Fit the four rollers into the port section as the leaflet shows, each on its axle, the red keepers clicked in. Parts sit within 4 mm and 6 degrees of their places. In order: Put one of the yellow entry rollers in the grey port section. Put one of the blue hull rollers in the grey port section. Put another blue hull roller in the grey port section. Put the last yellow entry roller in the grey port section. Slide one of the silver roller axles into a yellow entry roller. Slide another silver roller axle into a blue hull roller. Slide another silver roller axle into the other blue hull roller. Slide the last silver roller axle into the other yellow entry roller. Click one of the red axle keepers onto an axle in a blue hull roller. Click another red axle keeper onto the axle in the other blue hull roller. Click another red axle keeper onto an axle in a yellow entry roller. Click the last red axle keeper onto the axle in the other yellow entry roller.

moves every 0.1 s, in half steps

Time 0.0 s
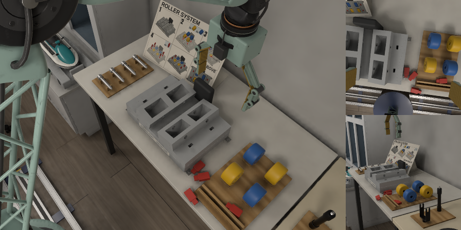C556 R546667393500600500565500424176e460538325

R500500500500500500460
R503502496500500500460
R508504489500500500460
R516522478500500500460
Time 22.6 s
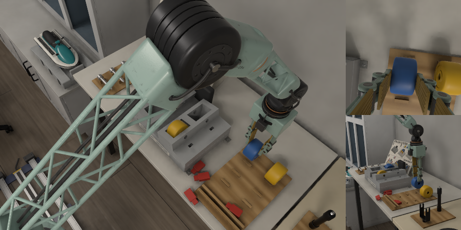C556 R589738386501600499565499424050e511575343

R432422555490498498500
R418432564490500498500
R411436568490500498500
R410444573492500497500
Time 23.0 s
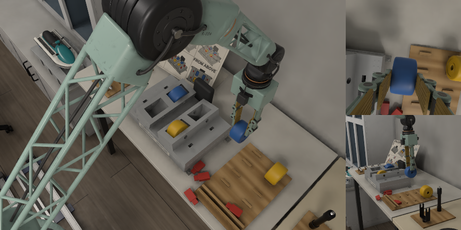C556 R572723399504600493565492425050e495565349

R405452574492500497500
R403458574494500496500
R402466577494500496500
R403480574495500496500
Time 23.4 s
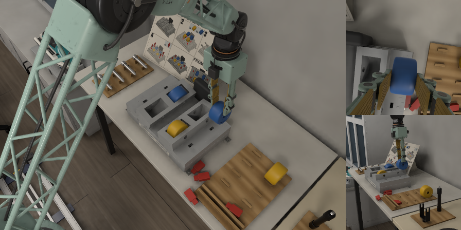C556 R554714413508599488565485425050e479559357

R410498569495500496500
R429518554496500497500
R450534539498500496500
R474536520
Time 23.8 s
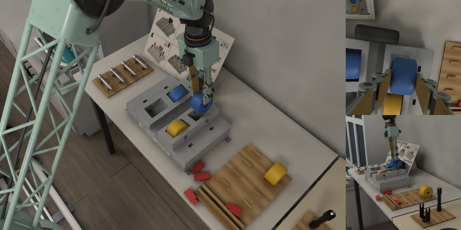C556 R536717427514598484563479426050e469560366

R488524506
R498510501
hold
hold
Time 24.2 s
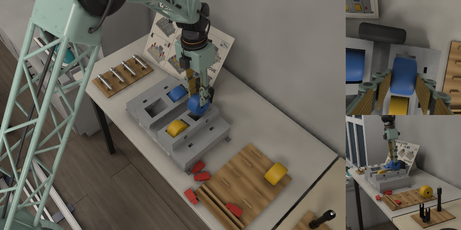C556 R534720428513598485564480425050e470561368

R500498500499498498500
R500498500
R501504497
R503514496
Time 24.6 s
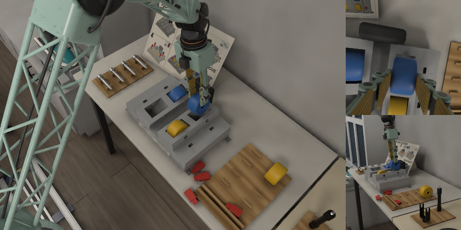C556 R534720428514598484564479426050e470561368

R504532495
R507550492
R509558491
R509552491
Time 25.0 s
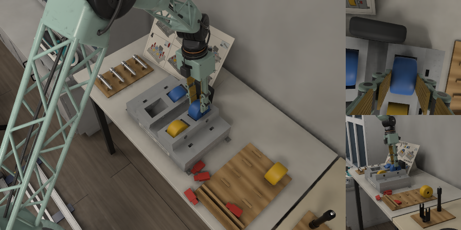C556 R536731426514598484564479426050e474566371

R505536493
R503522496
R499510498
R500502500
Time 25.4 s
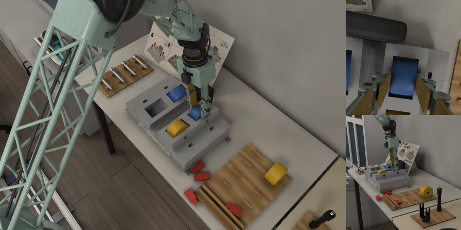C556 R537737425514598484564479426050e476569373

hold
hold
hold
R500498500500500500520
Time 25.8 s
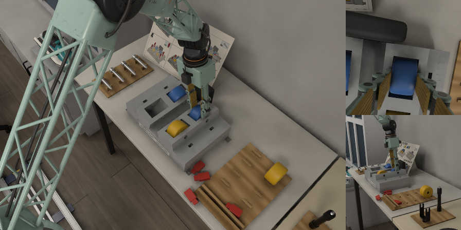C556 R537737425514598484564479426050e476569373

R500496500
hold
hold
hold
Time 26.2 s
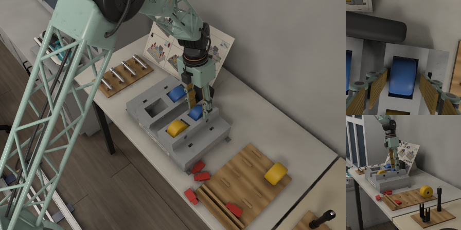C556 R537736425514598484564479426070e476568373

hold
hold
R497490504
R499476503
R506454495
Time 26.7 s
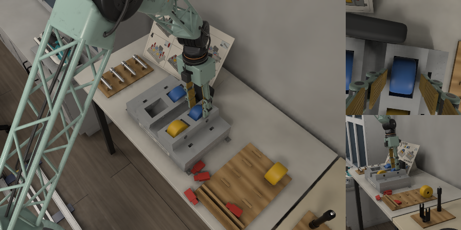C556 R536735426514598484564479426070e475567372

R520442483499500503503
R547446460501502506500
R574460439502502508500
R594476420505500509500
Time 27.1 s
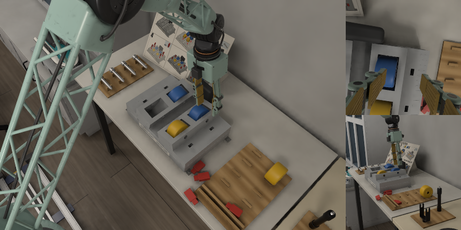C556 R546722418511598485564482426073e478562363

R598486416505500509500
R601496412504500507500
R602502414505500504500
R603508411504500503500
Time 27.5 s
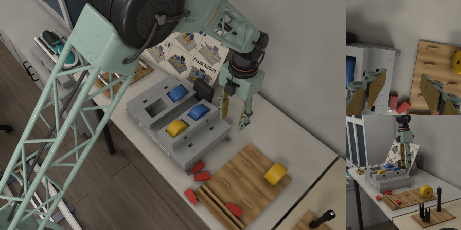C556 R568721399504599490566490425073e492564350

R603510411504500503500
R600516415505500502500
R602520414507500501500
R600528415506500499500
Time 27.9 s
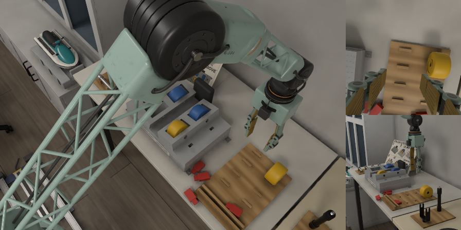C556 R587723383500600494566495425073e507569339

R594534420506500499500
R576540434505498497500
R559542449504500495500
R535534468502500495500
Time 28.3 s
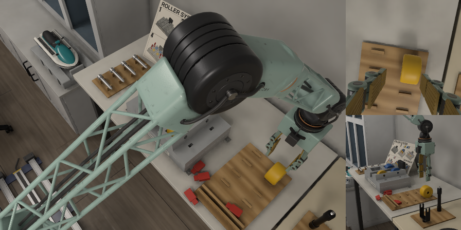C556 R606731367498600499567501425073e521578330

R518522486
R505510497500500496500
hold
hold
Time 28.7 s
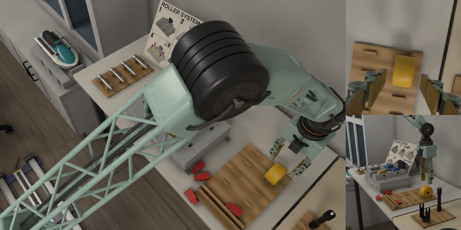C556 R610735363500600500566500425073e523579329

hold
hold
hold
R500512500
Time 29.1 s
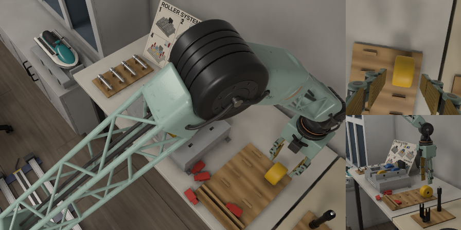C556 R610735364500600500566500425073e522579329

R500526500
R500544500
R497552499500502500500
R497544499
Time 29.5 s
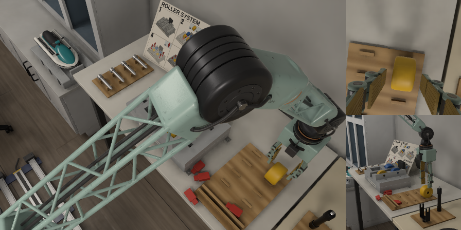C556 R610743363500600500566500425073e526583330

R499524498500500500466
R500510500
R500508500
hold
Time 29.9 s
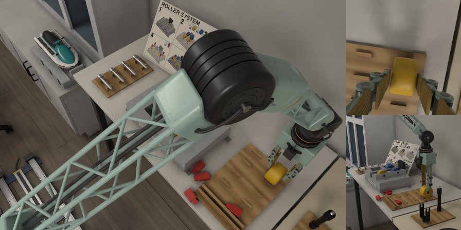C556 R610747363500600500566500425050e527585331

hold
hold
hold
hold
R500490500
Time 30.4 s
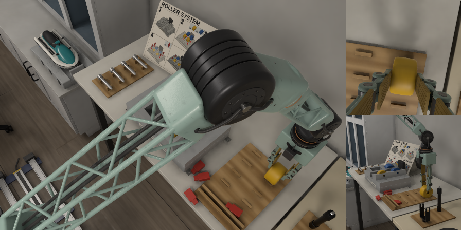C556 R609747363500600500566500425050e527585331

R496476502
R484452508503500501500
R467430519
R442420532504500503500
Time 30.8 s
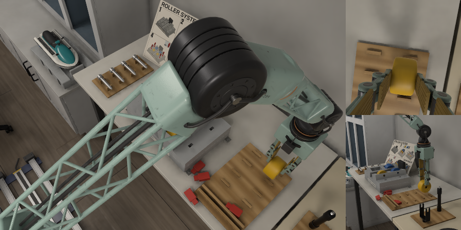C556 R604736366500600502566501425050e521579330

R419426544505500504500
R408438552505500506500
R400444556505500506500
R397452558505498506500
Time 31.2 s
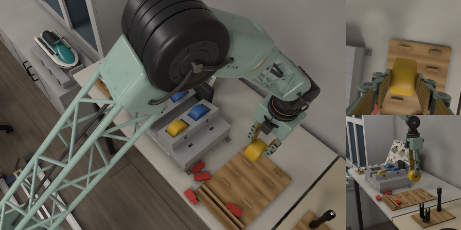C556 R584723377500600506566504425050e505564331

R393456559505498509500
R393462559505500509500
R392466560505500509500
R391468558506500508500
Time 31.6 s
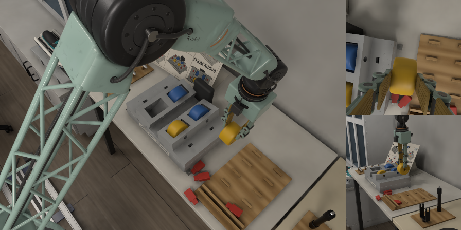C556 R560715390497600508566508425050e490555334

R390470561506500508500
R390476561505500511500
R390480561505498509500
R390484561505498509500
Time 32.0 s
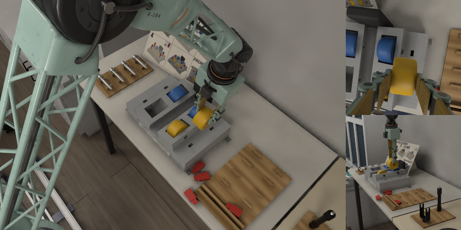C556 R537710403494599511566512426050e476548337

R386486563505500509500
R389494564505500509500
R389502564505500509500
R393514559505500509500
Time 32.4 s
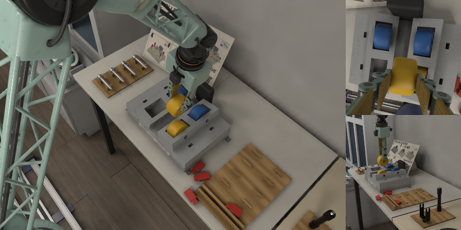C556 R512710417491599513565516426050e464545342

R403524557505500509500
R423536546
R448544534504500507500
R469538518
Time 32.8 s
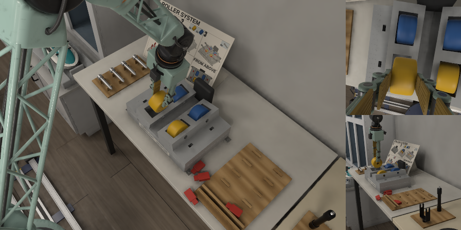C556 R497718425488598514564519426050e459547350

R484524508
R495508503
hold
R500500500
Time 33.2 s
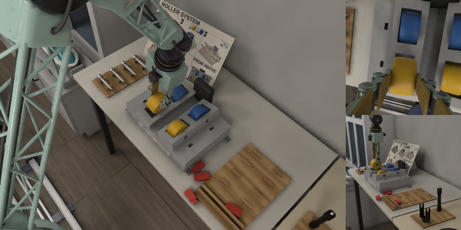C556 R496720426486598515564520426050e460548351

hold
R500502500
R499510503
R498522505
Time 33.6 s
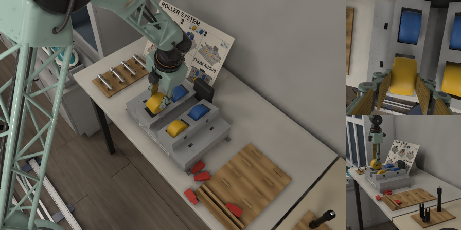C556 R496721426487598515564520426050e461548352

R496542509
R492556511503498501500
R492556511
R495544507
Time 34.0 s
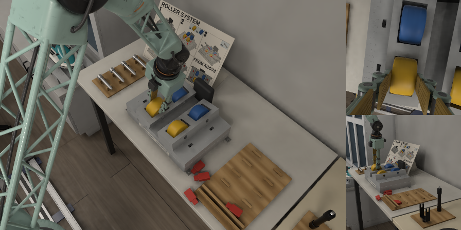C556 R495733429486598516565521427050e465554359

R495530503
R497518504
R498506501
hold
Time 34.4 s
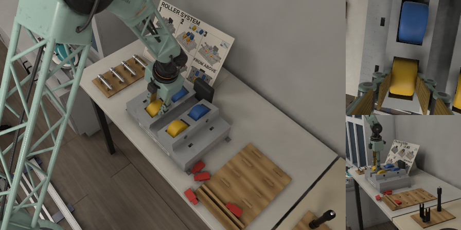C556 R494737429486598516565521427050e466556362

hold
R500500500500500500520
R500498500
hold
hold
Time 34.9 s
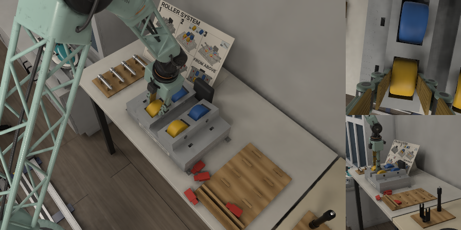C556 R494736429486598516565521427060e466556362

hold
hold
hold
hold
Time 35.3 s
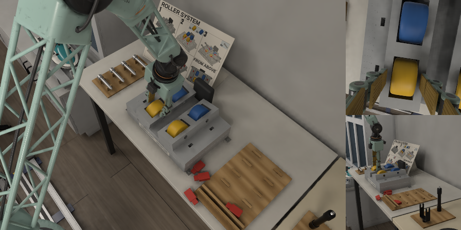C556 R494736429486598516565521427070e466556362

R501490497
R503478496500502500500
R498458501498508501500
R489444510495516503500
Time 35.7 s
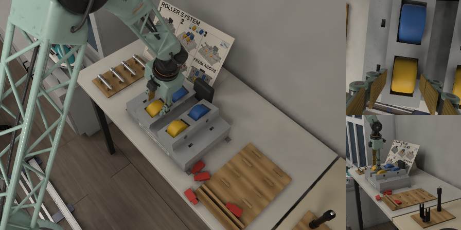C556 R494732429487598516562521425070e464553359

R466444526491526505500
R445456546489536505476
R426478565487542505500
R416494573487544505500
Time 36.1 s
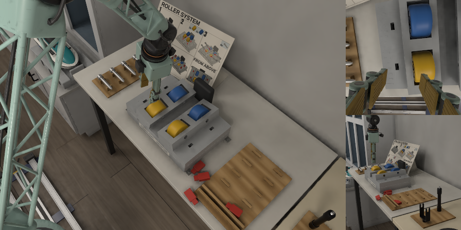C556 R483722438487598512540516410069e454550361

R413506576487546505500
R411514577489548505500
R410520578492548502500
R410526578492548502500
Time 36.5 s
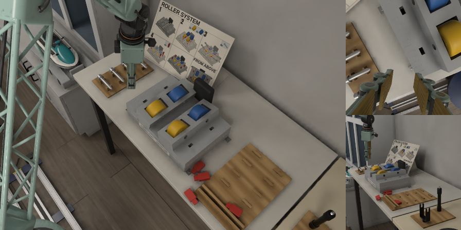C556 R464724454490599505505506400046e443555374

R411528580494548501500
R414534578495550498500
R410536575495550498500
R411542577496550497500
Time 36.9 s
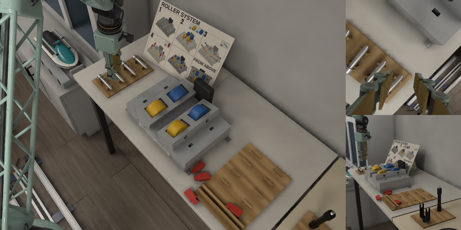C556 R445731471493600501468499405046e432564388

R413548576497552495500
R416552573499552494500
R428554562500546496500
R446554548503538496500
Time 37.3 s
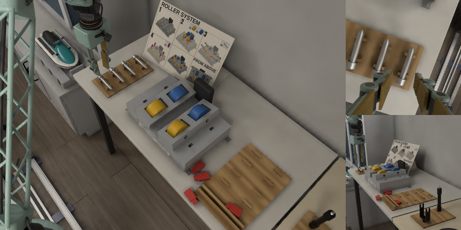C556 R429740485498600499438498421046e420576403

R465544532504528498500
R481530519504516500500
R493516508504508500500
hold
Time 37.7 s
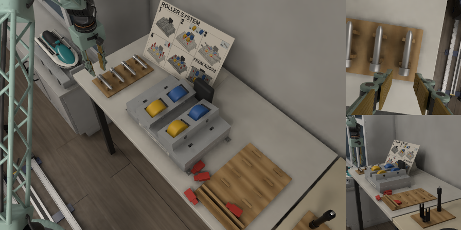C556 R422749491500600499425499434046e416582408

R500500500
hold
R500502500
R500506500
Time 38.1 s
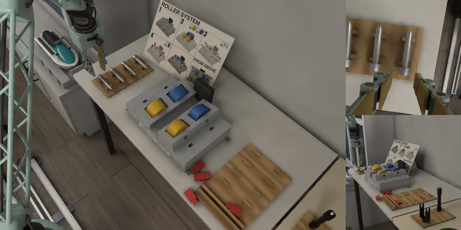C556 R422749492500600500424500435046e416582408

R500516500
R502530499
R502542499
R500542500
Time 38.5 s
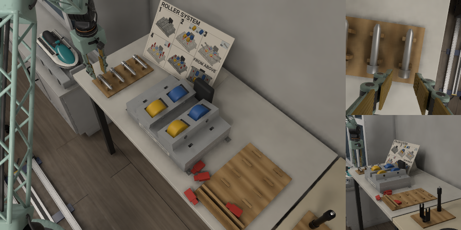C556 R422755491500600500424500434046e417585410

R500530500
R500516500502500499468
R500506500
R500504500
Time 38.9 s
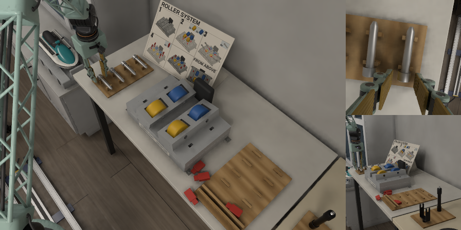C556 R422760491500600500424500434046e417587412

hold
hold
hold
hold
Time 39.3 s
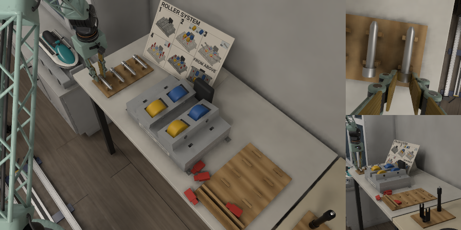C556 R422760491500600500424500434025e417587412

hold
hold
R500488500
R502476499
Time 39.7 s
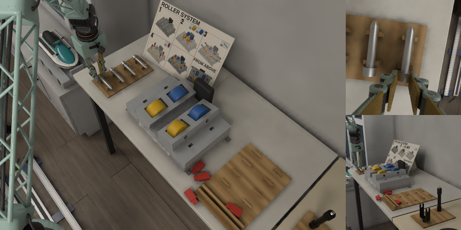C556 R422758491500600500424501434024e417587412

R513454491
R529440483498500501500
R555434463501500506500
R576438447503500510500
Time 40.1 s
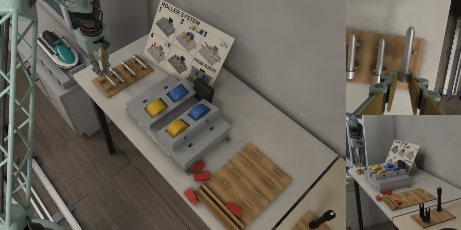C556 R431746486498600503425500434024e421578404

R594446438505500513500
R600452433506500512500
R603462429507500510500
R600470428509500509500
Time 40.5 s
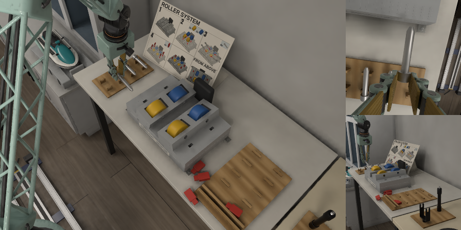C556 R453736471489599511425499434024e438566389

R592484435507502505500
R575494444505502502500
R548502462502500499500
R525504478499500498500
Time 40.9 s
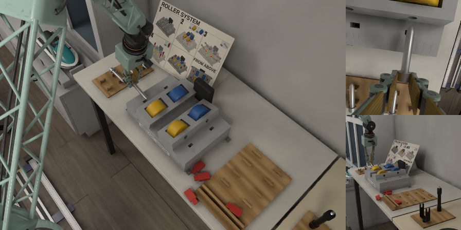C556 R467736461486598517424500435024e449561379

R509504491
hold
hold
hold
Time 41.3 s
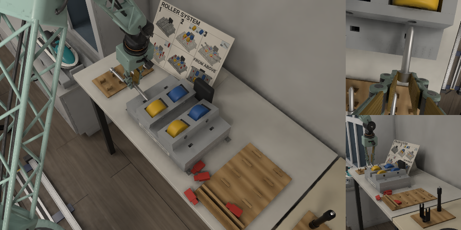C556 R468736460487598515424500435024e450561379

R503500496
R507500492500498500500
R514502484
R521504476
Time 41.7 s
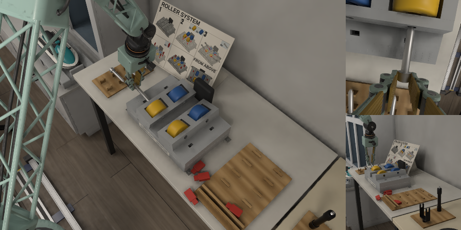C556 R470737457487598516425500434024e451561378

R524506472
R524508472
R526508468
R529508465
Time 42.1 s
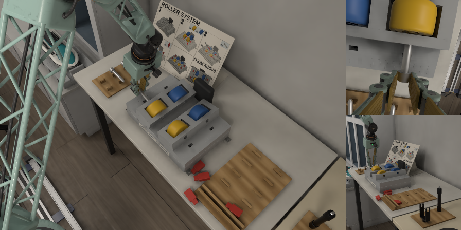C556 R475738451486598516425500434024e455560376

R531508464
R530508467
R526508471
R521506476
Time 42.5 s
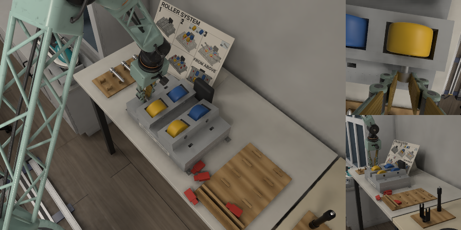C556 R481740444486598516425500434024e460560373

R515504481
R511502487
hold
hold
